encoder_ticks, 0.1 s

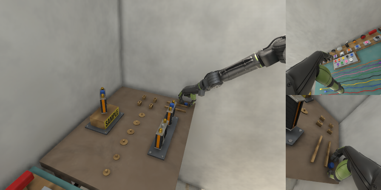R joints 68 110 -112 93 43 -12 55, 247 -686 16, 0 -14 -99, 88 -47 6, 34, tips 15 22 124, 24 71 125, 6 71 125, -10 40 66, -21 39 59. L joints 86 54 -43 97 68 -103 31, 511 319 382, 0 0 -100, -100 0 0, 96, tips 15 12 123, 21 -106 124, 4 -106 125, -13 -107 122, -28 -104 102. Torso joints 438. Base. Camera 401 137 547, 11 -85 -52, -99 -14 3
2824,3296,772,3102,2535,1907,2675,34,15,22,124,24,71,125,6,71,125,-10,40,66,-21,39,59,3022,2661,1558,3155,2823,872,2402,96,15,12,123,21,-106,124,4,-106,125,-13,-107,122,-28,-104,102,438,0,0,2048

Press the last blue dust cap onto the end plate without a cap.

2826,3296,771,3101,2533,1907,2675,26,15,26,124,24,68,125,6,66,125,-10,40,66,-21,40,60,3022,2661,1558,3155,2823,872,2402,96,15,12,123,21,-106,124,4,-106,125,-13,-107,122,-28,-104,102,438,0,0,2048
